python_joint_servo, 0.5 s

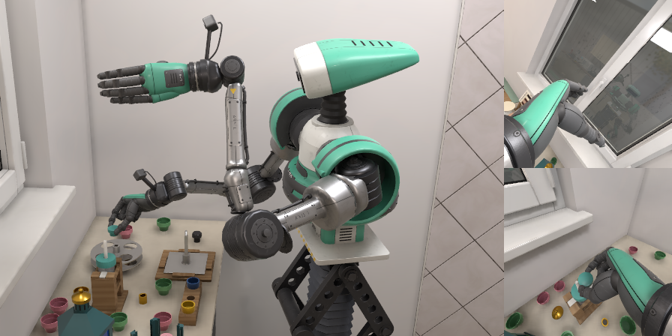R joints 17 29 -28 112 -12 -83 114, 543 -223 245, 61 23 -76, 36 -93 1, 17, tips 15 24 124, 15 68 125, 6 45 63, -10 42 56, -22 42 51. L joints 77 30 -25 119 28 -95 111, 500 121 765, 71 -66 -23, -70 -71 -11, 96, tips 15 12 123, 21 -106 124, 4 -106 125, -13 -107 122, -28 -104 102. Torso joints 396. Base. Camera 512 1447 1108, -19 -90 -38, -98 20 3
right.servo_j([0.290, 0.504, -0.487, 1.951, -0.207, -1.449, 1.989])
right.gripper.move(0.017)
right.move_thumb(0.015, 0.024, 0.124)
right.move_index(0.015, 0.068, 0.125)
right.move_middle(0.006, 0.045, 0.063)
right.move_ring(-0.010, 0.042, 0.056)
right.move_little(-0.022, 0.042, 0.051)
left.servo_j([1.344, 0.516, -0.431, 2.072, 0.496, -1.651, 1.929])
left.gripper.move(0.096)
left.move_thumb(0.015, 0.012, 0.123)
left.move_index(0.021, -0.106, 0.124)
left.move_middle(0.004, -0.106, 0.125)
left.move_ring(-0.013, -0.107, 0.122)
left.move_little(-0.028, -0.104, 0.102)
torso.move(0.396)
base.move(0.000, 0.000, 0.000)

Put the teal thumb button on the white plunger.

right.servo_j([0.360, 0.455, -0.528, 1.822, -0.224, -1.399, 2.003])
right.gripper.move(0.002)
right.move_thumb(0.016, 0.035, 0.122)
right.move_index(0.016, 0.058, 0.123)
right.move_ring(-0.011, 0.043, 0.056)
right.move_little(-0.022, 0.042, 0.050)
left.servo_j([1.345, 0.516, -0.431, 2.071, 0.497, -1.650, 1.929])
